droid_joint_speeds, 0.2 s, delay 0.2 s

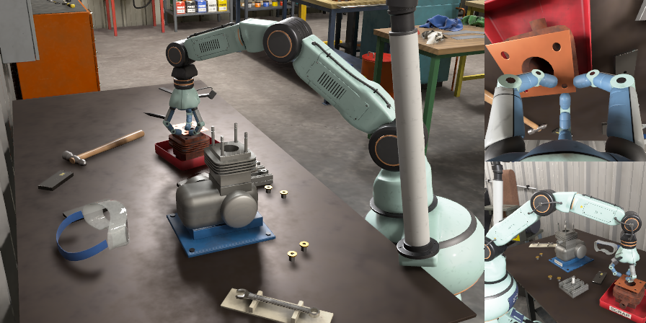R joints 11 39 60 2 71 -115, 600 -117 94, 0 0 -100, -23 97 0, 27, tips 0 -22 132, 19 11 131, -18 10 131. Torso joints 207. Base. Camera -109 1301 711, 32 -85 -41, -94 -35 0

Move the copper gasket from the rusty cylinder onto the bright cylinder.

[-0.19, -0.43, 0.39, -0.03, 0.04, 0.27, 0.84, 0.000, 0.000, 0.000, 0.000, 0.000, 0.000, 0.000, 0.000, 0.000, 0.000, 0.000, 0.000, 0.00]
